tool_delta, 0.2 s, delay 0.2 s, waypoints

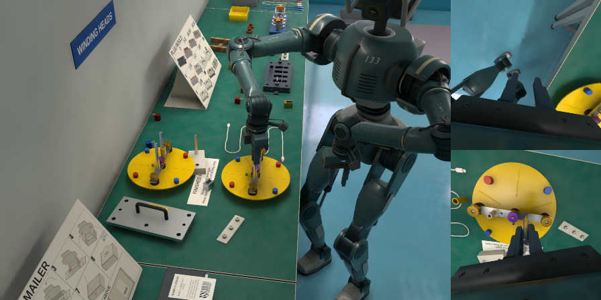R 101 989 1261, 0 100 0, 22 0 -98, 11. L 359 1018 1177, 0 100 -1, -100 0 2, 31. Base. Camera 1135, 0 60 80, 100 0 0

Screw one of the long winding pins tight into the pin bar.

R499500500500500607489 L500500500 B500500500
